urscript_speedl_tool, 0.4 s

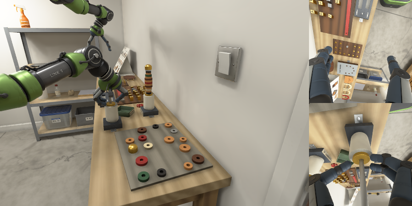R -193 275 710, -15 91 38, -95 -2 -33, 38, tips 0 -28 129, 12 28 131, -12 27 131. L -387 86 1259, 0 100 0, -92 0 -40, 126, tips 0 75 145, 12 -74 147, -12 -74 147. Base. Camera 383, 0 36 93, 100 0 0

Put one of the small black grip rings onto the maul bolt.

speedl(in_tool([0.077, -0.014, -0.059, 0.01, 0.00, 0.03]), a=5) # right
rq_move(176) # right
set_thumb([0.000, 0.000, 0.000]) # right
set_index([0.000, 0.000, 0.000]) # right
set_middle([0.000, 0.000, 0.000]) # right
speedl(in_tool([0.000, 0.000, 0.000, 0.00, 0.00, 0.00]), a=5) # left
rq_move(0) # left
set_thumb([0.000, 0.000, 0.000]) # left
set_index([0.000, 0.000, 0.000]) # left
set_middle([0.000, 0.000, 0.000]) # left
set_base([0.000, 0.000, 0.000])
